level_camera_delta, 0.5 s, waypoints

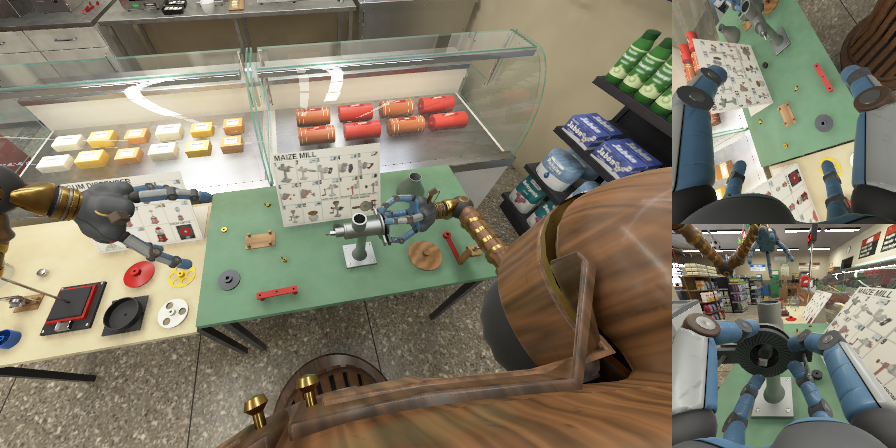R 163 711 509, -98 0 -17, -12 72 69, 64, tips 0 -59 177, 22 -3 177, -3 24 177, -60 3 178. L -381 512 349, 55 78 30, 40 7 -91, 195, tips 0 110 179, 110 0 179, 0 -110 179, -110 0 179. Base. Camera 901, 0 82 57, 100 0 0

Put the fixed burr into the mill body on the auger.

R494500499500500500488t500499500i500500500m500500500r499500501 L500500500 B500500500
